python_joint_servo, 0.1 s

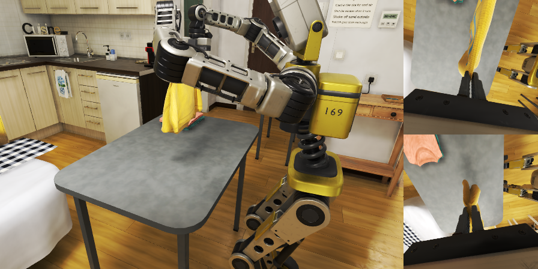R joints 123 28 -100 83 -59 96 -35, 458 -107 372, 0 9 -100, -100 0 0, 7. L joints 108 25 -78 81 -70 102 -28, 460 69 371, 0 -19 -98, -100 0 0, 6. Torso joints 401. Base. Camera 22 853 545, 35 -84 -41, -92 -39 2
right.servo_j([2.153, 0.490, -1.744, 1.441, -1.023, 1.668, -0.609])
right.gripper.move(0.007)
left.servo_j([1.891, 0.438, -1.361, 1.416, -1.223, 1.783, -0.488])
left.gripper.move(0.006)
torso.move(0.401)
base.move(0.000, 0.000, 0.000)

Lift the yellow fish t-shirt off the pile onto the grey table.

right.servo_j([2.156, 0.493, -1.743, 1.447, -1.022, 1.668, -0.608])
right.gripper.move(0.005)
left.servo_j([1.892, 0.440, -1.360, 1.422, -1.222, 1.783, -0.482])
left.gripper.move(0.004)
base.move(0.049, 0.000, -0.001)
